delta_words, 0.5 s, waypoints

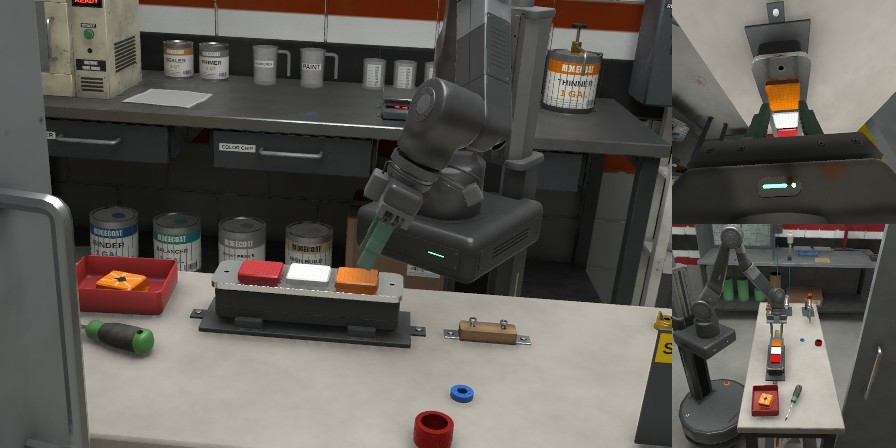R 64 427 1009, -39 92 3, -8 0 -100, 41. Base. Camera 546, 2 36 93, 100 -5 0

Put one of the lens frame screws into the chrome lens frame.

R right 150 down 19 near 12 tipnear 1 tipright 14 close 18 B500500500
